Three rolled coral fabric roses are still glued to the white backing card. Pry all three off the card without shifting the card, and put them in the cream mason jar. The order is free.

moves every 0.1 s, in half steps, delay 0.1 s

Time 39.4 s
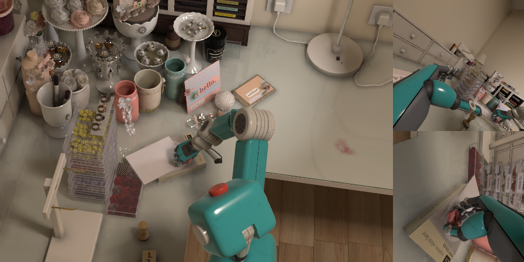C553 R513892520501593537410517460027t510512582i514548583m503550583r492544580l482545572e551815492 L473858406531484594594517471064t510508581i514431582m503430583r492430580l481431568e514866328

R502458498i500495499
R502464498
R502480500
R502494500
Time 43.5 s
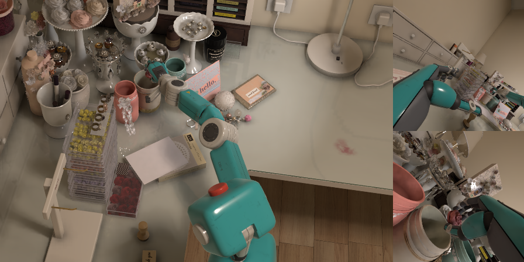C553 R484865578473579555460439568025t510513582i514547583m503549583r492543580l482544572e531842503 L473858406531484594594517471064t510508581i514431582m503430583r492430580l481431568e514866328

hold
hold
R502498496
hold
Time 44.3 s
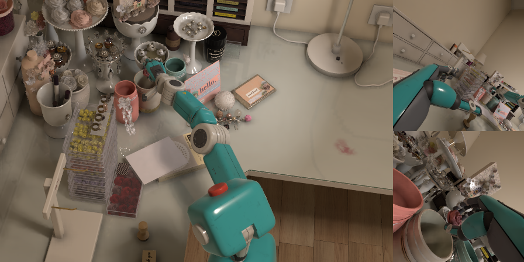C553 R482865579472578557463437568025t510514582i514547583m503549583r492543580l482544572e528844502 L473858406531484594594517471064t510508581i514431582m503430583r492430580l481431568e514866328

R502526496
R500522496
R502512496
hold
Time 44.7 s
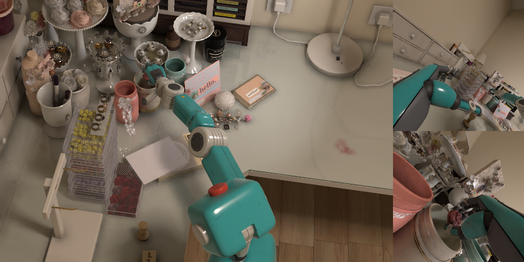C553 R482870579472578556463437568025t510514582i514547583m503549583r492543580l482544572e526848502 L473858406531484594594517471064t510508581i514431582m503430583r492430580l481431568e514866328

R504498494
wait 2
Rt500504500i500498500m500498500
Rt500499500i500499500m500499500r500499500
Rt500498500i500502500m500502500r500502500l500502500
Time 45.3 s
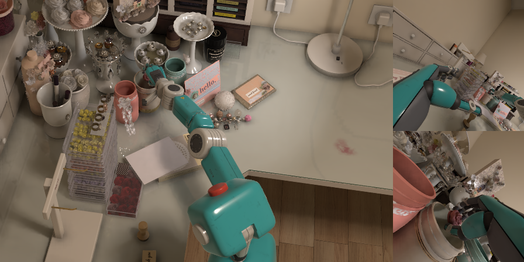C553 R482870579472578556463437568025t510513582i514547583m503549583r492543580l482544572e526848502 L473858406531484594594517471064t510508581i514431582m503430583r492430580l481431568e514866328

Rt500496500i500504500m500505500r500505500l500505500
Rt500491500i500512500m500511500r500513500l500512500
Rt500491500i500510500m500509500l499514500
Rt500494500m500505500r500511500l500511500
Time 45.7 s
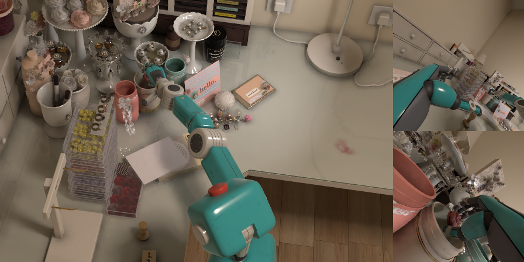C553 R482870579472578556463437568031t510510582i514550583m502552583r492546580l482547572e526848502 L473858406531484594594517471064t510508581i514431582m503430583r492430580l481431568e514866328

hold
R502484494
R504460492
R506450486
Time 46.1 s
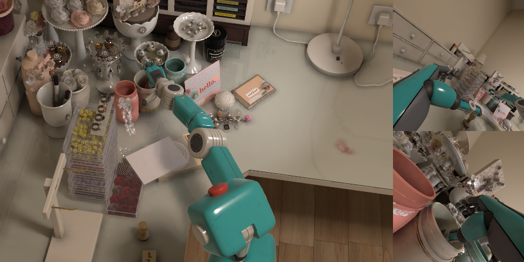C553 R482869579472578556462437568046t509503582i514559583m502559583r492559580l481560572e526848502 L473858406531484594594517471064t510508581i514431582m503430583r492430580l481431568e514866328

R512456478e534446502
R516464472
R518468470
R518470466
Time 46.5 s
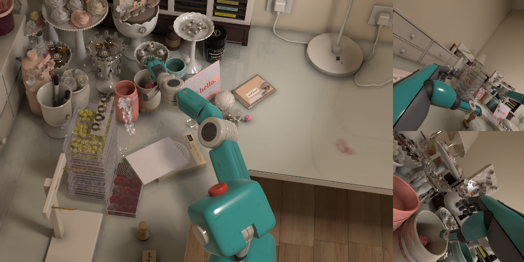C553 R484861576473578556463437568046t509503582i514559583m502559583r492559580l481560572e534837503 L473858406531484594594517471064t510508581i514431582m503430583r492430580l481431568e514866328

R521474456e558476499
R525476446e560474495
R529474436
R535472426
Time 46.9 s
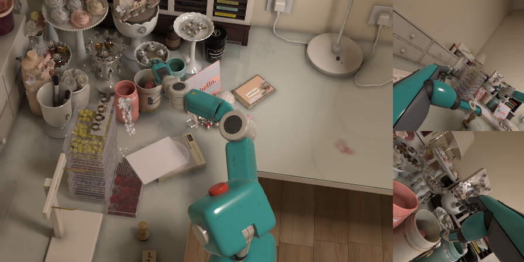C553 R488856568473578557463437568046t509503582i514559583m502559583r492559580l481560572e546832503 L473858406531484594594517471064t510508581i514431582m503430583r492430580l481431568e514866328

R539472423
R539476427
R531482442
R516490468
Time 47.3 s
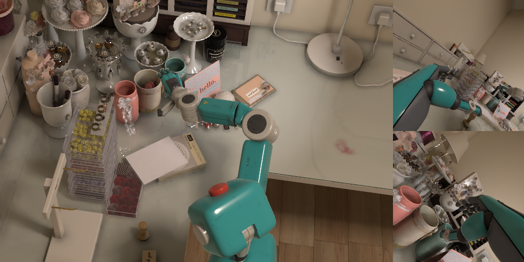C553 R495851553472577557463437568046t509503582i514559583m502559583r492559580l481560572e559824498 L474858406531484594594517471064t510508581i514431582m503430583r492430580l481431568e514866328

hold
hold
hold
hold
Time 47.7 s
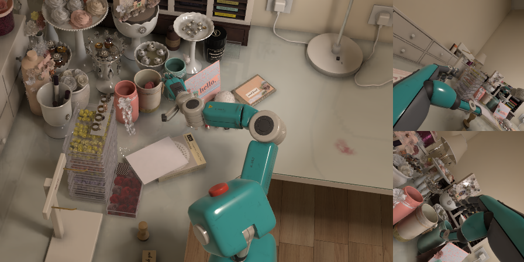C553 R497850550473578557463437568046t509503582i514559583m502559583r492559580l481560572e562823496 L473858406531484594594517471064t510508581i514431582m503430583r492430580l481431568e514866328

hold
hold
hold
hold
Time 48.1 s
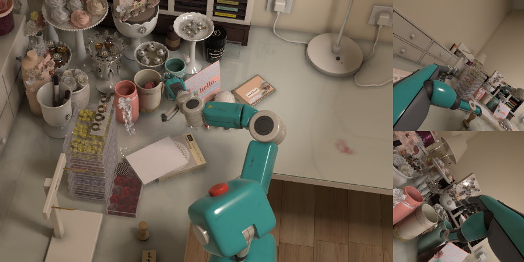C553 R497849550472578557463437568046t509503582i514559583m502559583r492559580l481560572e562822496 L473858406531484594594517471064t510508581i514431582m503430583r492430580l481431568e514866328

hold
hold
hold
hold
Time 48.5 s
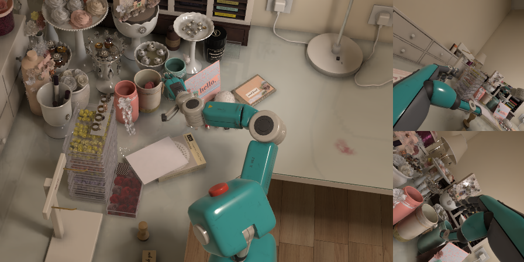C553 R497849550472578557463437568046t509503582i514559583m502559583r492559580l481560572e562823496 L473858406531484594594517471064t510508581i514431582m503430583r492430580l481431568e514866328

done
